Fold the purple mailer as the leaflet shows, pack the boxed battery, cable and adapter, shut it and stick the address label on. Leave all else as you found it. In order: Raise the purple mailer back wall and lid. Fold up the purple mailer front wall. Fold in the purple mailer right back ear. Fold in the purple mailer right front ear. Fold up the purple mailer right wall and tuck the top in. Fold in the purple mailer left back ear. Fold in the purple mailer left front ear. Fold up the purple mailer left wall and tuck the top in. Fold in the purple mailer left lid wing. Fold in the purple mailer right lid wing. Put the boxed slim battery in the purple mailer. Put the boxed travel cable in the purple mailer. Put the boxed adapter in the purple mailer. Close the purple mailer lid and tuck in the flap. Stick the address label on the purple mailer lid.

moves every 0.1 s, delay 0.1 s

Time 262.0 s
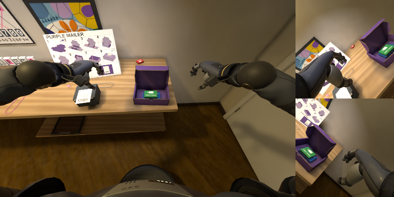C552 R557584342492595530475469592057t515511624i524582626m506583626r490540566l479539559e632567263 L442584342508595530475531408061t515491625i524416625m506415625r490460566l479461560e365552259 E500552

hold
hold
L500486500t500504500i500495500m500496500
L500472500t500507500i500493500m500493500
L501467500
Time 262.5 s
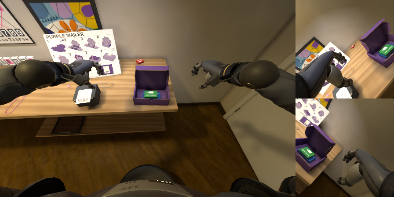C552 R557584342492595530475469592057t515511624i524582626m506583626r490540566l479539559e633566262 L442580342508595530475531408064t515493625i524413625m506413625r490460566l479461560e365551260 E500552

L501469500
L500481500
hold
R500500500 L500499500
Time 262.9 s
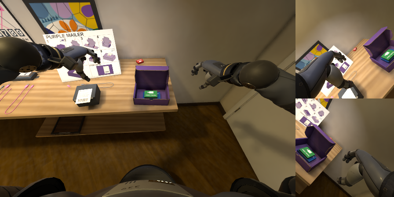C552 R557584342492595530475469592057t515511624i524582626m506583626r490540566l479539559e632566262 L442570342508595530475531408074t515498625i524409625m506408625r490460566l479461560e366549262 E500552

hold
L500500500 B500500499
B504500492
B511500478
L501501502 B519499462
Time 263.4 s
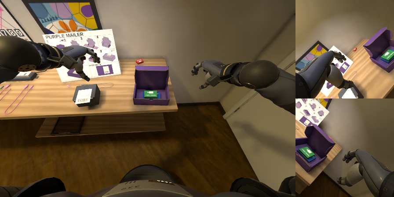C552 R557584342492595530475469592057t515511624i524582626m506583626r490540566l479539559e633566262 L442570342508595530475531408074t515498625i524409625m506408625r490460566l479461560e366549262 E500552

R502502503 B526499448
L503501503 B531498439
R502501501 B534498433
B536498430
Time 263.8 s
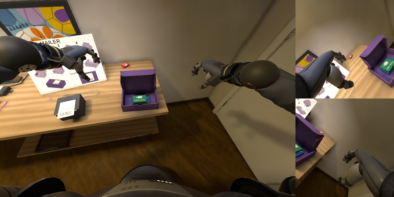C552 R557584342492595530475469592057t515511624i524582626m506583626r490540566l479539559e633566262 L442570342508595530475531408074t515498625i524409625m506408625r490460566l479461560e366549262 E500552

B535498431
B533498434
B529498442
B524499454
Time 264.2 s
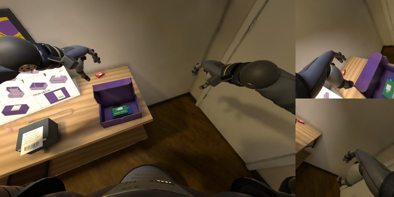C552 R557584342492595530475469592057t515511624i524582626m506583626r490540566l479539559e633566261 L442570342508595530475531408074t515498625i524409625m506408625r490460566l479461560e366549262 E500552

B516499469
B508500484
R497498498 L497499497
hold
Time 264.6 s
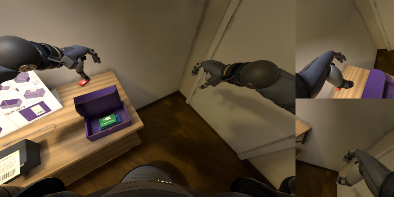C552 R557585342492595530475469592057t515511624i524582626m506583626r490540566l479539559e632566261 L442570342508595530475531408074t515498625i524409625m506408625r490460566l479461560e366549261 E500552

hold
hold
L500501502
L493502506499501502500
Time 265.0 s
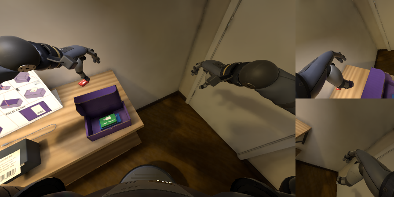C552 R557584342492595530475469592057t515511624i524582626m506583626r490540566l479539559e632566262 L442570342508595530475531408074t515498625i524409625m506408625r490460566l479461560e366549261 E500552

L484504512498501504500
L475508521497502506500
L468511529496503508500
L464512532495503509500
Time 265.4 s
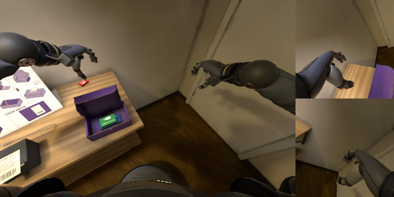C552 R557584342492595530475469592057t515511624i524582626m506583626r490540566l479539559e632566262 L435572348503596527472527408074t515498625i524409625m506408625r490460566l479461560e366549262 E500552

L462512532495503510500
L462513532496502510500
L463513532496502510500
L463513532495503510500
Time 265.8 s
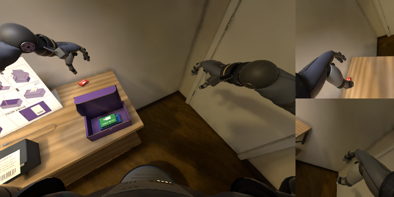C552 R557584342492595530475469592057t515511624i524582626m506583626r490540566l479539559e632566262 L419578361490598520465515408074t515498625i524409625m506408625r490460566l479461560e367550266 E500552

L463513532495503510500e509499519
L466516530496503509500e509499518
L469519526498502508500
L476526520499501505500
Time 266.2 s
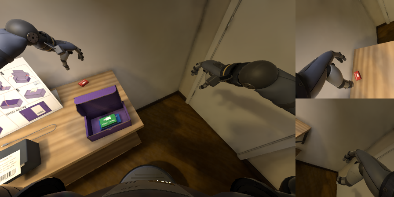C552 R557584342492595530475469592057t515511624i524582626m506583626r490540566l479539559e632566262 L401585376477596513459502409074t515498625i524409625m506408625r490460566l479461560e372551276 E500552

L482533515
L486538512500500501500
L488539512
L489539511
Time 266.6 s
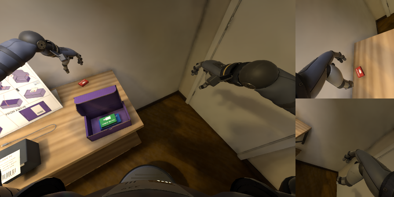C552 R557584342492595530475469592057t515511624i524582626m506583626r490540566l479539559e633566262 L393600383474596511458499409074t515498625i524409625m506408625r490460566l479461560e375556280 E500552

L489537510
L491530508
L493521505e504505505
L497510502
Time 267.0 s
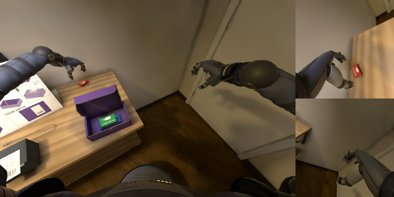C552 R557584342492595530475469592057t515511624i524582626m506583626r490540566l479539559e633566262 L389615387473596511459499409074t515498625i524409625m506408625r490460566l479461560e377561282 E500552

hold
hold
hold
L498508503500502500500
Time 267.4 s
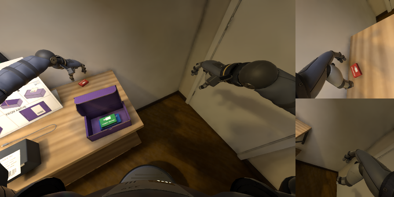C552 R557585342492595530475469592057t515511624i524582626m506583626r490540566l479539559e632566262 L388616387473596512458500409074t515498625i524409625m506408625r490460566l479461560e377561282 E500552

L496517507500503500500
L496525509500504500500
L496529509501504500500
L497528505501503500500
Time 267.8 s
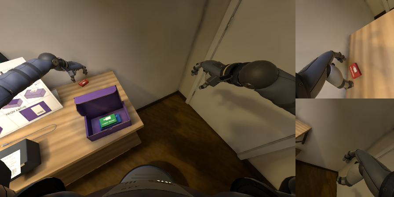C552 R557585342492595530475469592057t515511624i524582626m506583626r490540566l479539559e632566262 L387623389474596513455500411074t515498625i524409625m506408625r490460566l479461560e380564285 E500552

L498524502
L500517500
L500512500
L500506500
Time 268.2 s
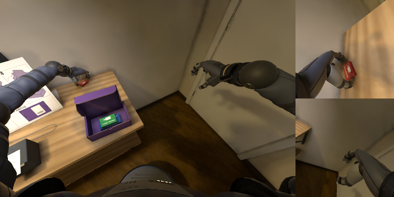C552 R557585342492595530475469592057t515511624i524582626m506583626r490540566l479539559e632566262 L386634391474596514453500412074t515498625i524409625m506408625r490460566l479461560e383570287 E500552

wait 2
L500500500
Lt500496500i500504500m500504500
Lt500489500i500512500m500512500
Lt500489500i500512500m500512500
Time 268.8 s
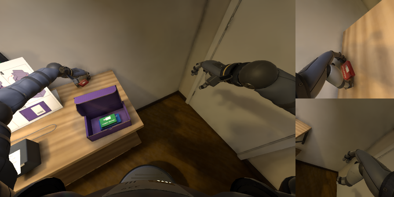C552 R557585342492595530475469592057t515511624i524582626m506583626r490540566l479539559e632566262 L386635391474596514453500412071t515496625i524411625m506410625r490460566l479461560e383570287 E500552

Lt500489500i500512500m500512500
Lt500490500
Lt500502500i500501500m501500500
Lt500494499i499503499m500503499r500500499l500500499
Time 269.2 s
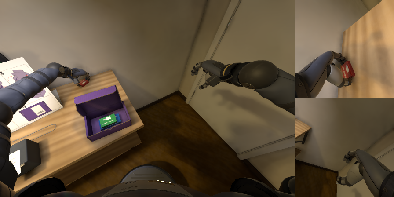C552 R557585342492595530475469592057t515511624i524582626m506583626r490540566l479539559e632566262 L386635391474596514453501412051t515488625i524421626m506421626r490460566l479461560e383570287 E500552

Lt501486498i499506499m500507498r500500497l500500497
Lt501479497i499509499m499510498l501500497
Lr500500497
Lt501479497i499512499m500512498r500500497l501499497
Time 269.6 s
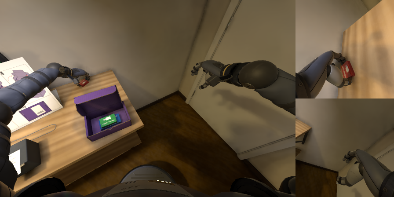C552 R557585342492595530475469592057t515511624i524582626m506583626r490540566l479539559e632566262 L386635391474596514453500412050t515487624i523422625m506421625r490460564l479461557e383570287 E500552

hold
Lr500500497
L500499499r500500497l500500498
L500493498
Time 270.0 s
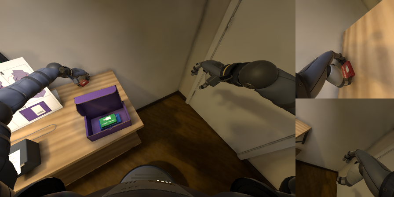C552 R557585342492595530475469592057t515511624i524582626m506583626r490540566l479539559e632566262 L386635391474596514453500412049t515487624i523423626m506422626r490460561l479460555e383570287 E500552

L501485498r500499497l500500498
L503473496
L505464492e487481490
L508456489r499499499l500499499e486478489
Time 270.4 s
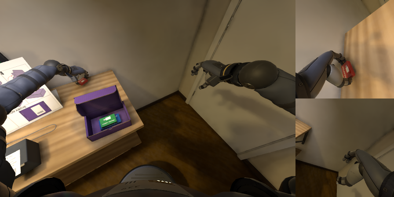C552 R557585342492595530475469592057t515511624i524582626m506583626r490540566l479539559e633566262 L387629390474596514453500412049t515487625i523423626m506422626r490459557l479460552e381567285 E500552

L510452487e487479488
L512450485e488480487
L512449484i500510498r500498499l500499499
L513448484
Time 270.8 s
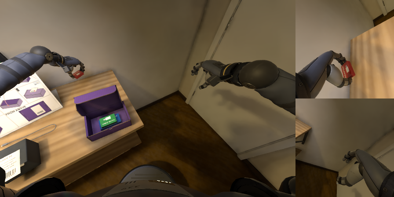C552 R557584342492595530475469592057t515511624i524582626m506583626r490540566l479539559e632566262 L391608384474595515453501412049t515487625i523423626m506422626r490459557l478459551e375558279 E500552

L514450484
L520457481
L526465477
L534476473
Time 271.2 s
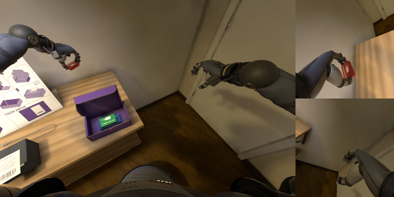C552 R557584342492595530475469592057t515511624i524582626m506583626r490540566l479539559e632566262 L397587377474595515453501412049t515487625i524423625m507422626r490457556l478459551e372552275 E500552

L540484470
L544487468e498492495
L544488468
L544489468
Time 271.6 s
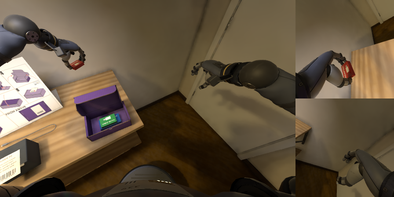C552 R557584342492595530475469592057t515511624i524582626m506583626r490540566l479539559e632566262 L414579364474595515453501412049t515487625i524423625m507422626r490457556l478459551e370549272 E500552

L545489468
L544489469
L541489470
L533491476
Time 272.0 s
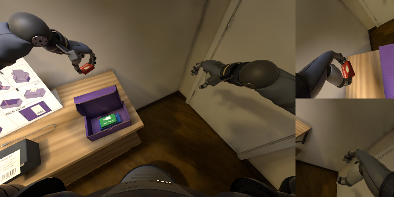C552 R557584342492595530475469592057t515511624i524582626m506583626r490540566l479539559e632566262 L433574350474595515453501412049t515487625i524423625m507422626r490457556l478459551e372546275 E500552

L523495484
L511497492
hold
hold
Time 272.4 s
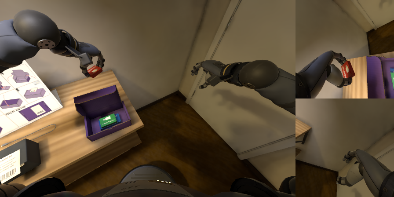C552 R557584342492595530475469592057t515511624i524582626m506583626r490540566l479539559e632566262 L444571343474595515453501412049t515487625i524423625m507422626r490457556l478459551e374544279 E500552

L500500500
B499500501
B494500508
B484500523
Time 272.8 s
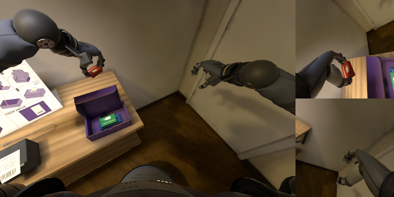C552 R557584342492595530475469592057t515511624i524582626m506583626r490540566l479539559e632566262 L444571342474596514453500412049t515487625i524423625m507422626r490457556l478459551e374544278 E500552

L498499498 B472499540
R497497496 L497498495 B462498555
B454497564
L499499497 B450497569
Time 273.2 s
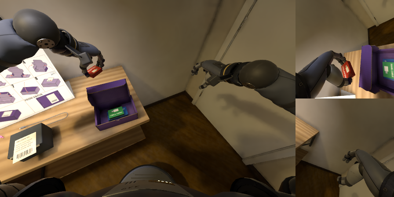C552 R557584342492595529475469592057t515511624i524582626m506583626r490540566l479539559e632566262 L443571342474596514453500412049t515487625i524423625m507422626r490457556l478459551e374544278 E500552

R501500500 B449497570
B451497567
B456497561
B464498550
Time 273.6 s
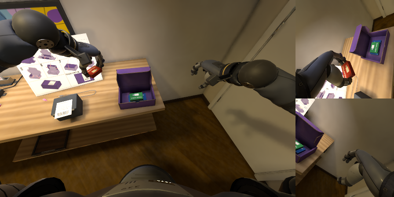C552 R556584343492595530475469592057t515511624i524582626m506583626r490540566l479539559e632567263 L443571342474596514453500412049t515487625i524423625m507422626r490457556l478459551e374545279 E500552

R501501501 B474499534
L502501503 B486499517
R503502502 L503501504t502478497m499511497
hold
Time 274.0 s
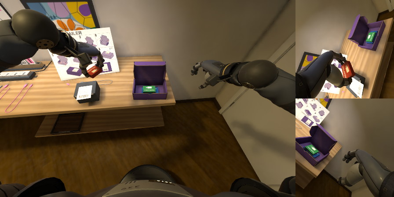C551 R557584343492595530475469592057t515511624i524582626m506583626r490540566l479539559e633567264 L443571343474596515453501412049t515487625i524423625m507422626r490457556l478459551e375545280 E500552

R501501502
hold
hold
L501499499
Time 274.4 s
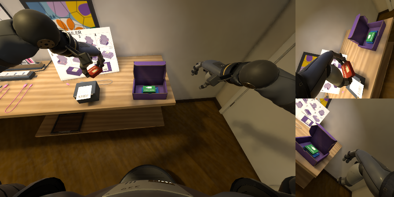C552 R557584342492595530475469592057t515511624i524582626m506583626r490540566l479539559e632566262 L443571343474596514453500412049t516487625i524423625m506423625r490457556l478459551e375544279 E500552

L501500501
hold
hold
hold
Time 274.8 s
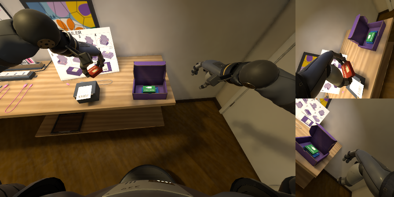C552 R557584342492595530475469592057t515511624i524582626m506583626r490540566l479539559e632566262 L444571343474596514453500412049t516487625i524423625m506423625r490457556l478459551e375544279 E500552

L508505499500504500500 B500500500
L517512499500508500500
L527519498500513500500
L535525497500517500500
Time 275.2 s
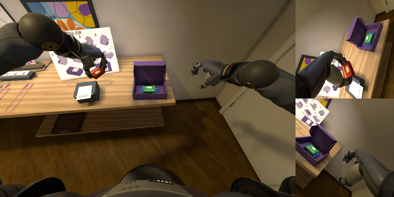C552 R557584342492595530475469592057t515511624i524582626m506583626r490540566l479539559e632566262 L447573343475596516448500415049t516487625i524423625m506423625r490457556l478459551e376545281 E500552

L538527496500519500500
L539528496500520500500
L539528496500520499500
L539528497500519499500e514512516
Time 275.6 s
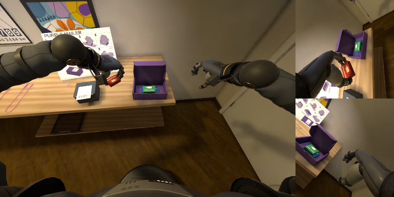C552 R557584342492595530475469592057t515511624i524582626m506583626r490540566l479539559e632566262 L463585341480595522426500432049t516487625i524423625m506423625r490457556l478459551e380551287 E500552

L539528497500519500500
L539527497500519500500
L539528496500519499500
L539528497501520499500
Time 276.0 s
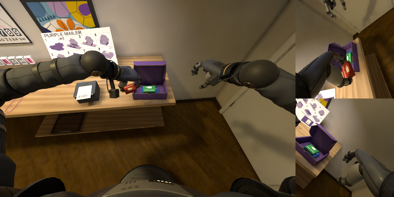C552 R557584342492595530475469592057t515511624i524582626m506583626r490540566l479539559e632566262 L481597340487596526410499456049t516487625i524423625m506423625r490457556l478459551e388556295 E500552

L539528497501520499500
L538527498500519499500
L533524502500517499500e525509514
L527520510500514500500
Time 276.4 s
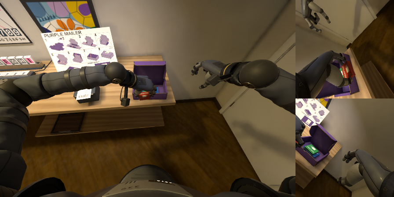C552 R557584342492595530475469592057t515511624i524582626m506583626r490540566l479539559e632566262 L498609339496596529401500484049t516487625i524423625m506423625r490457556l478459551e399564303 E500552

L517512522500508500500
L507506532500503499500
L501502538
L499502540t500478496
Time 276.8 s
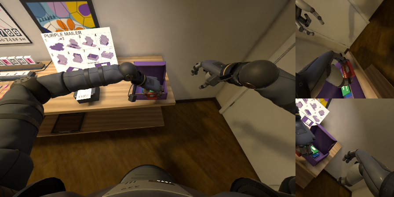C552 R557584342492595530475469592057t515511624i524582626m506583626r490540566l479539559e632566262 L506616350500596529400501498049t516487625i524423625m506423625r490457556l478459551e410566308 E500552

L499503539
L500505535
L500510527
L499515518
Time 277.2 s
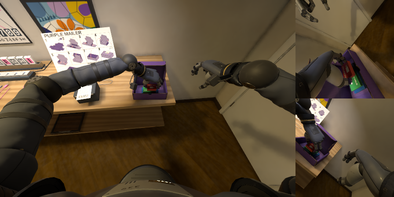C552 R557584342492595530475469592057t515511624i524582626m506583626r490540566l479539559e632566262 L506617365500596529400501498049t515487625i524423625m506422625r490457556l478459551e415567310 E500552

L499517509
L500516503
L500511500e501502500
L500507499
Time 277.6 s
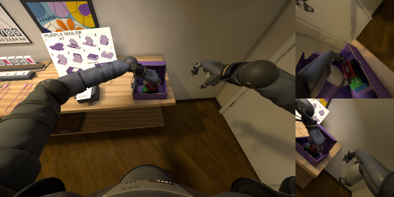C552 R557584342492595530475469592057t515511624i524582626m506583626r490540566l479539559e632566262 L506624370500596529400501498049t515487625i524423625m506422625r490457556l478459551e419571310 E500552

hold
L499501500
hold
hold
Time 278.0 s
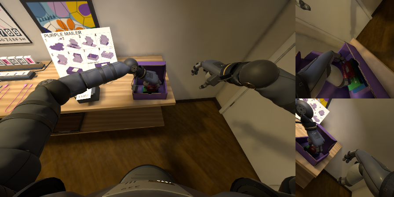C552 R557584342492595530475469592057t515511624i524582626m506583626r490540566l479539559e632566262 L506626370500596529400501498050t515487625i524423625m506422625r490457556l478459551e419571310 E500552

Lt501484498i499507499m500508498
Lt500495500i500502500m500503500
Lt500501500i500499500m500499500
Lt500502500i500498500m500498500
Lt500503500i500497500m500497500
Lt500503500i500496500m500496500
Lt500503500
Lt500501500i500497500r500502504l500501503
